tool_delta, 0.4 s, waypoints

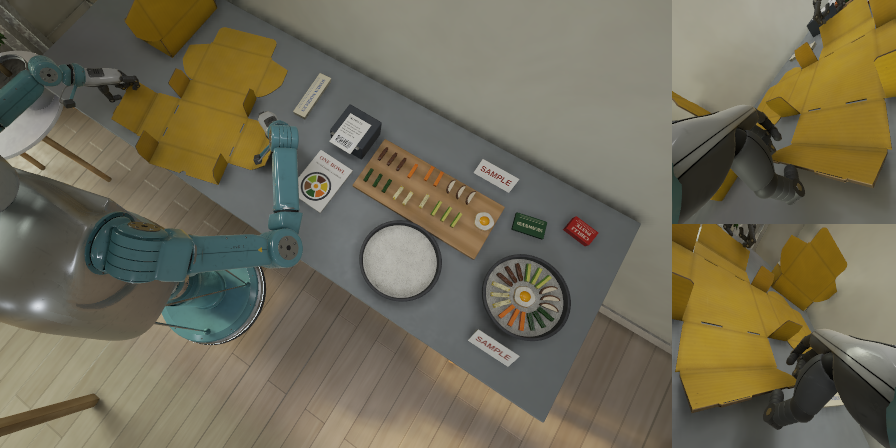R -241 1005 562, -5 99 12, -44 -14 89, 28, tips 16 17 107, 16 77 108, 6 44 74. L -722 1004 723, 12 99 7, -88 14 -44, 28, tips 16 -18 106, 16 -77 108, 6 -44 75. Base. Camera 1066, -4 96 26, 100 5 0

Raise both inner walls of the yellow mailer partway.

R499497507500501500498t504501500i500500500m500500499 L498504508500501500499t504500500i500500499m500500500 B500500500
